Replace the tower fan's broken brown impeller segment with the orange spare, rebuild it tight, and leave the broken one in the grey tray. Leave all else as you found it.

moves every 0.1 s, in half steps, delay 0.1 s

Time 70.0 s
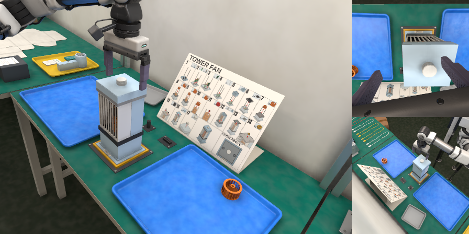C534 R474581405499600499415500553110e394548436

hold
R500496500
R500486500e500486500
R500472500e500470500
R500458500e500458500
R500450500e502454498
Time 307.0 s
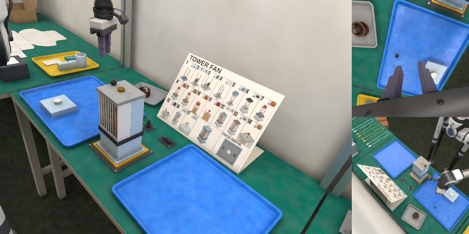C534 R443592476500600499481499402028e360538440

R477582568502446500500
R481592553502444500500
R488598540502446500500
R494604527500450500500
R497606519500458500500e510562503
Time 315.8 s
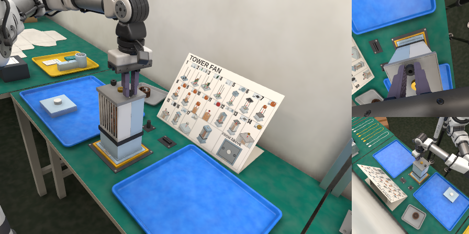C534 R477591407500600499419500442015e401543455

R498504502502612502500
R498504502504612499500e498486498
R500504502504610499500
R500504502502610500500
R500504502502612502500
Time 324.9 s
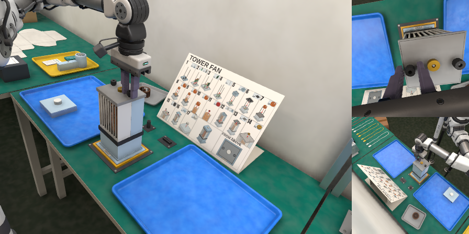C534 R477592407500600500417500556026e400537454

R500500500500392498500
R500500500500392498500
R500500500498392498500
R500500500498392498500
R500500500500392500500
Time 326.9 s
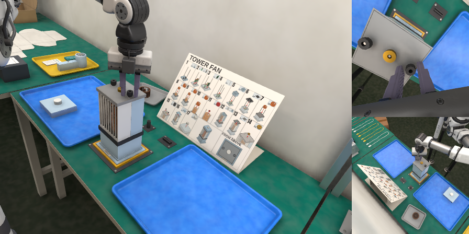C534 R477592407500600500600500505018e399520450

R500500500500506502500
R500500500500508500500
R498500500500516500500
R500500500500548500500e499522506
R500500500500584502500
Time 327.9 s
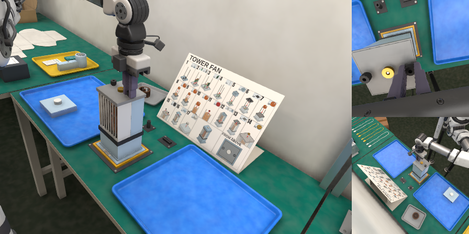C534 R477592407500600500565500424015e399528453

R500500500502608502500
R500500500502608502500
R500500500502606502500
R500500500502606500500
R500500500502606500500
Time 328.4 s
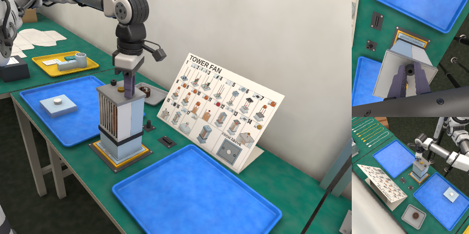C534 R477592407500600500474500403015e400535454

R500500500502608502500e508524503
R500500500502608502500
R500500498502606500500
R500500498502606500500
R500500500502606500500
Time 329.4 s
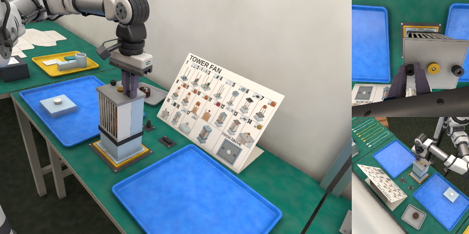C534 R477592407500600500419500558015e402546455

R498500500502606500500
R498500500502608500500
R498500500502608502500
R498500500502600502510
R498500500502562500500
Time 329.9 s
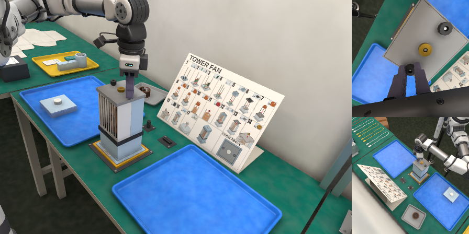C534 R478592407500600499502501600015e402547455

R498500502502524500500
hold
hold
hold
hold
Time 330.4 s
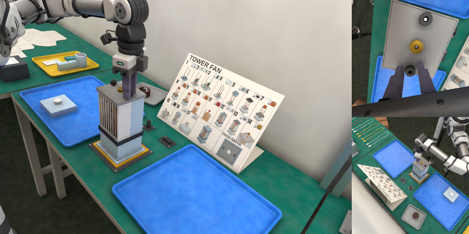C534 R477592407500600500530500595025e402548455

hold
R500500500500454500500
R500500500500408500500
R500500500500386500500
R500500500498384498500
R500500500498384498500
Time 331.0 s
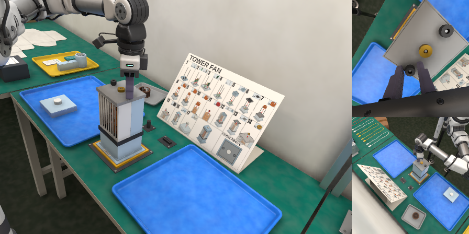C534 R477592407500600500478500598025e402544455

R500500500500386500500
R500500500500386500500
R500500500500384498500
R500500500498384498500e495484497
R500500500498386498500
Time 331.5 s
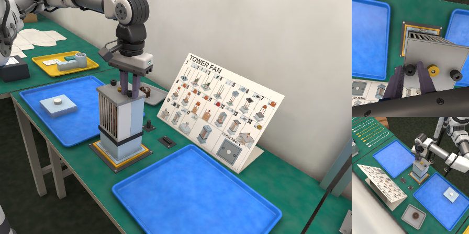C534 R477592407500600500405500530025e401538455

R500500500500386500500
R500498500500384500500
R500500498500384498500
R500500500500386498500
R500500500498386498500
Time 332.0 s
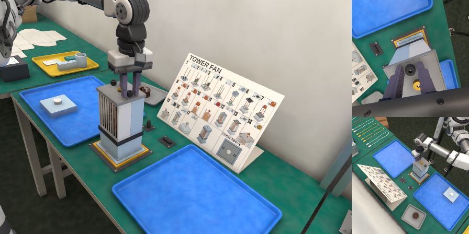C534 R477592407500600500426500433025e400532453

R500500500498384498500e495478495
R500500500500384500500
R500500500500386500500
R500500500500386498500
R500500500500384498500
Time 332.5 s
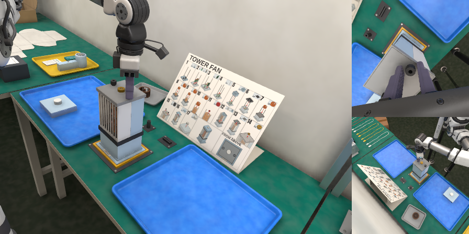C534 R477592407500600500520500402025e399524452

R500500500500384500500
R500500500498386500500e500500500
R500500500500386498500e499512504
R500500500500392498475
R500500500500432500500
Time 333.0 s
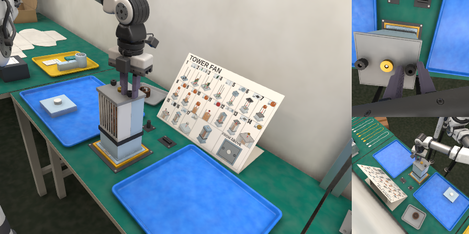C534 R477592407500600500595500468025e399520450

hold
R500500500500500500500
R500500500500506500500
R500500500500508500500
R500500500500516500500
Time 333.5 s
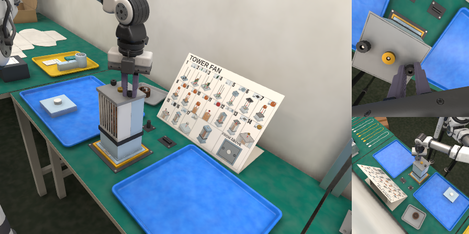C534 R477592407500600500600500496016e399518450

R500500500500552500500
R500500500500590500500
R500500500500610500500
R500500500500612500500e501538510
R500500500502612502500
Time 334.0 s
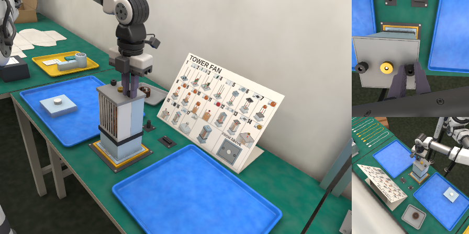C534 R477592407500600500582500443016e399522451

R500500500502614502500
R500500500502614502500
R500500500502614500500e503532506
R500500500502614502500
R500500500502614502500
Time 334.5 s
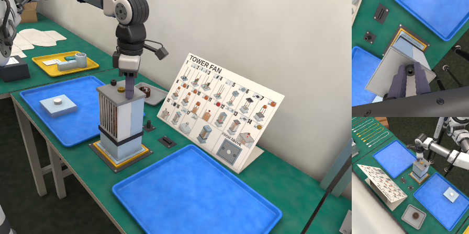C534 R477592407500600499494499400016e399531453

R500500500502614500500
R500500500502614500500
R500500500502612500500e505528503
R500498500502612500500
R500498500502614500500
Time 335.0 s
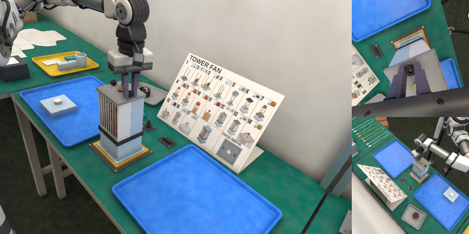C534 R477593407500600499411500454016e400538454

R500500500502614500500
R500500500502614500500
R500500500502614500500e504522501
R500498500502614500500
R500498500502614500500
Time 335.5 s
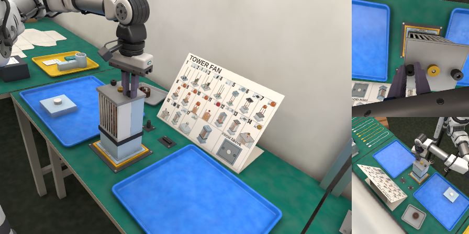C534 R477593407500600499415500552016e401544455

R500498500502614500500e498490500
R500498500502612500500e496480501
R498498500502612500500
R498498500502606500510
R500498502502568500500
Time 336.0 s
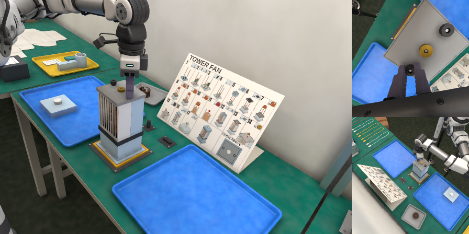C534 R477593407500600499500501600016e401545455

R500498502502528500500
hold
hold
R500500500502498500500
hold
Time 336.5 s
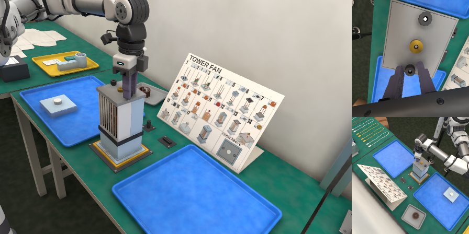C534 R477592407500600499531501595026e401546455

hold
R500500500500454500500
R500500500500408500500
R500500500500386498500
R500500500500386498500
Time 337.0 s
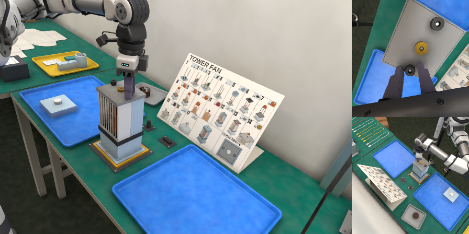C534 R477592407500600500499500600026e402544455

R498500500498386498500
R500500500498384498500
R500500498498384500500
R500500498500384500500
R500500500500386500500
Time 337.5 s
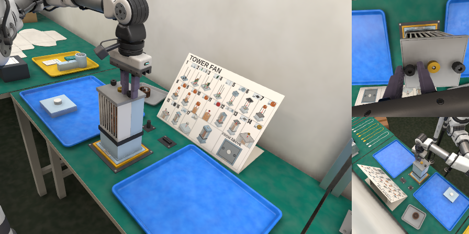C534 R477592407500600500413500549026e400538454

R500500500500386498500
R500500500498384498500
R500500500498384498500
R500500500500386500500
R500500500500386500500
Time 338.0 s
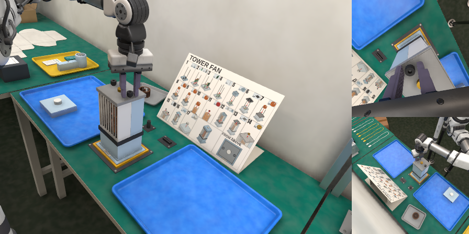C534 R477593407500600500414500450026e399530453

R500500500500384498500
R500500500500384498500
R500500500500386498500
R500500500500386500500
R500500500498384500500e499474490
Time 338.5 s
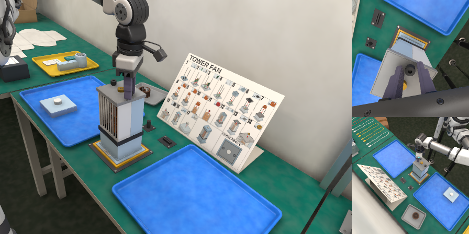C534 R477593407500600500500500400026e399522451

R500500500498384498500e498504498
R500500500500386498500e496510503
R500498500500386500500
R500500500500384500500e502504502
R500500500500392500474e501510504
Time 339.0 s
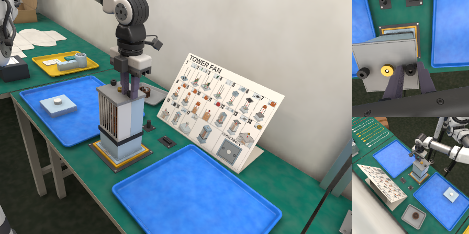C534 R477593407500600500586500449026e399518450

R500500500500434498500
hold
R500500500500500500500
R500500500500506500500
R500500500500508500500
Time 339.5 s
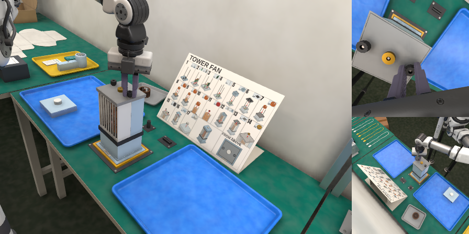C534 R477593407500600500600500496015e399519450

R500500500500514500500
R500500500500548500500
R500500500500584502500
R500500500500602502500
R500500500500606502500e502538512
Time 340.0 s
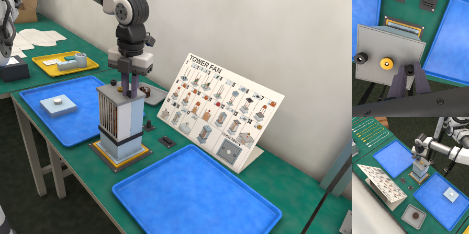C534 R477593407500600500593500463015e399522451

R500500500502606500500
R500500500502606500500
R500500500502606502500
R500500500502606502500
R500500500502606502500
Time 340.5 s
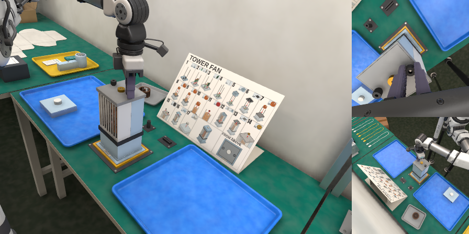C534 R477593407500600500523499403015e399530453

R500500500502606502500
R500500500502606502500e507528505
R500500500502608502500
R500500500502608500500
R500500500502606500500
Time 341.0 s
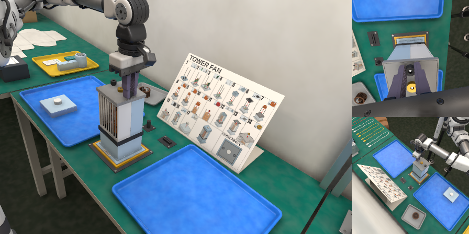C534 R477593407500600499433499426015e400537454

R500500500502606500500
R500500500502606500500
R500500500502606500500e506522501
R500500500502606500500
R500500500502606500500
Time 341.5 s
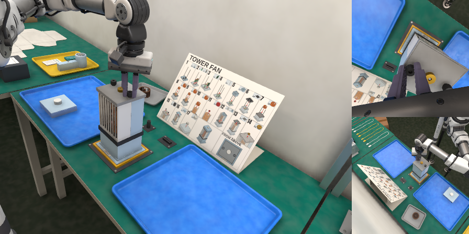C534 R477593407500600499401500512015e401543455

R500500500502606500500
R500500500502606500500
R500500500502606500500e496490501
R500500500502606500500e496482501
R500500500502606500500
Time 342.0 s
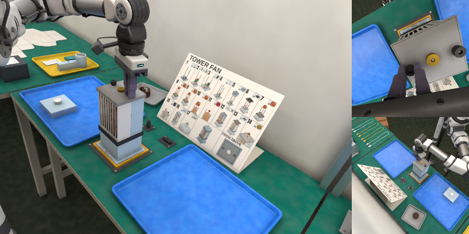C534 R477593407500600499453500588015e402545455

R500500500502600500500
R500500500502588500500
R500500500500554500500
R500500500500522502500
hold
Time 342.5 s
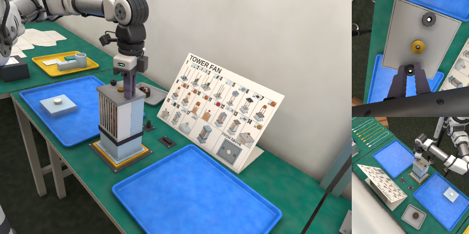C534 R477593407500600499527500596015e401546455

hold
R500500500502502500510
hold
R500500500500502500500
hold
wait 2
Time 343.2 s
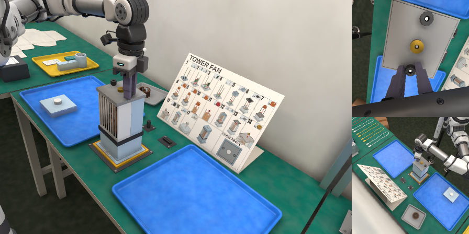C534 R477593407500600500530500596025e402546455

R500500500500478500500
R500500500500438500500
R500500500500408500500
R500500500500398500500
R500500500500398498500
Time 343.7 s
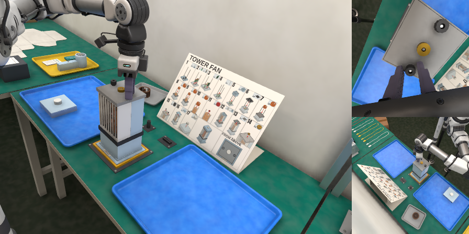C534 R477593407500600500492500600025e402544455

R500500500500398498500
R498500500498396498500
R500498500498396500500
R500500500500396500500
R500500500500398500500
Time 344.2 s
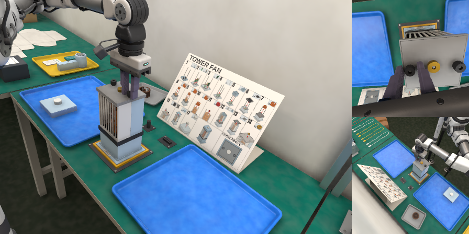C534 R477593407500600500415500553025e400539455

R500500500500398498500
R500500500500396498500
R500500500498396498500
R500500500498398498500e497482494
R500500500500420500500
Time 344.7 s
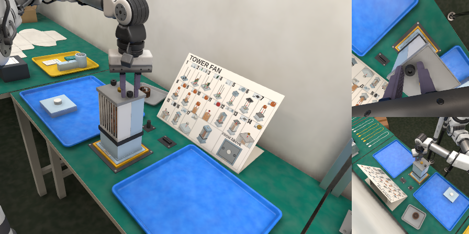C534 R477593407500600500407500463025e400532454

R500500500500458500500
hold
hold
R500500500500502500475
hold
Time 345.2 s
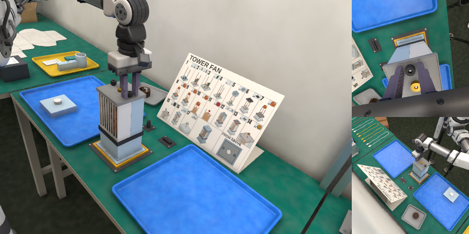C534 R477593407500600500427500432025e400530453

hold
hold
hold
hold
hold
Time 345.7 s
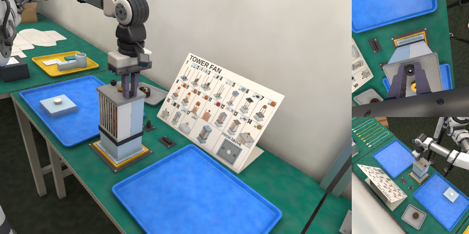C534 R477593407500600500426500433015e400530453

hold
R500500500500514500500
R500500500500540500500
R500500500500548500500
hold
R500500500502510500500
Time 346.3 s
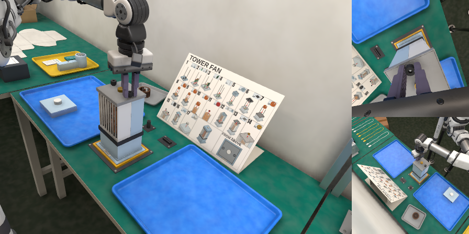C534 R477593407500600499413500450016e399532453

hold
hold
R500500500500530500500
R500500500500552500500
R500500500500542500500
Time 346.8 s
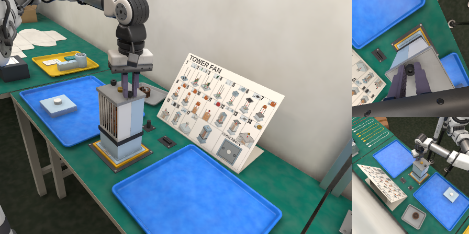C534 R477593407500600500407500463016e400532454

hold
hold
hold
hold
R500500500502544500500
R500500500502588500500
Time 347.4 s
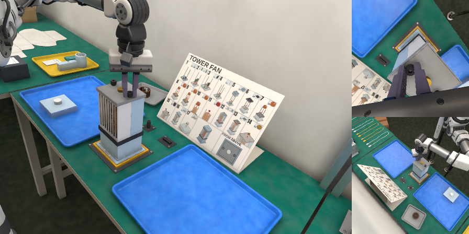C534 R477593407500600500403500477015e400533454

R500500498500610500500e505532503
R500500498500604502500
R500500500500568500500
R500500500500528500500
hold
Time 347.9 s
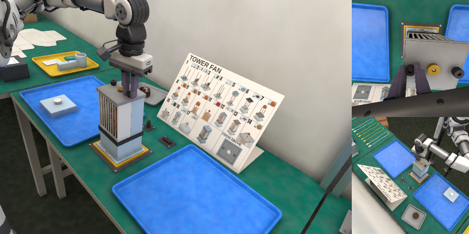C534 R477593407500600500413500549016e401539454

hold
R500500500500546500500
R500500500502590500500
R500500500502608500500
R500500500500602502500
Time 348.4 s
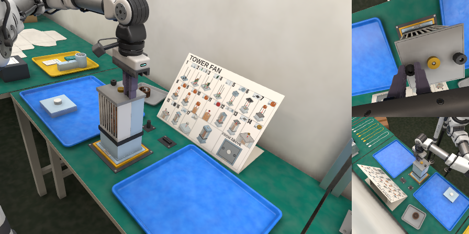C534 R477593407500600500440500580016e401541455

R498500500500568502500
hold
R500500500500506500500
hold
R500500500500502500500
R500500500500502500510
hold
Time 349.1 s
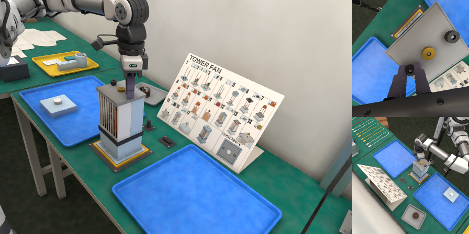C534 R477593407500600500474500597015e401543455

hold
hold
R500500500500494500500
R500500500500458500500
R500500500500420500500
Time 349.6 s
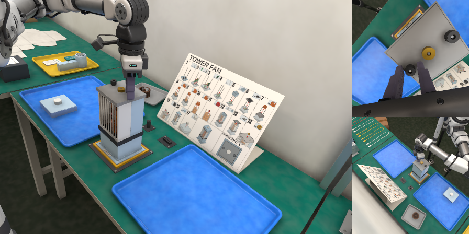C534 R477593407500600500473500596025e401543455

R500500500500402500500e496486501
R500500500500398498500
R500500500500396498500
R500500500500396500500
R500500500498398500500
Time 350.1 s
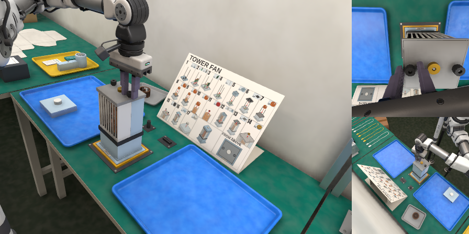C534 R477593407500600500411500545025e401539454

R500500500498398498500
R500500500500396498500
R500500500500396500500
R500500500500398500500
R500500500500398498500
